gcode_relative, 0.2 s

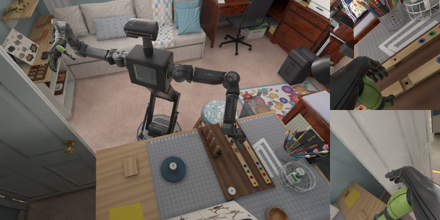R 371 -335 1386, 40 77 -49, 84 -52 -13, 96, tips 15 -12 123, 21 106 124, 4 106 125, -13 107 122, -28 104 102. L 227 688 945, 0 0 -100, 62 -79 0, 44, tips 15 -18 124, 21 -76 125, 4 -77 125, -13 -77 122, -28 -79 110. Base. Camera 854 493 1970, -54 -26 -80, -39 92 -3

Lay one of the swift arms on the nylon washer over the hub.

T2 G91 G1 X0.0 Y0.0 Z0.0 A0.0 B0.0 C0.0 S43.9
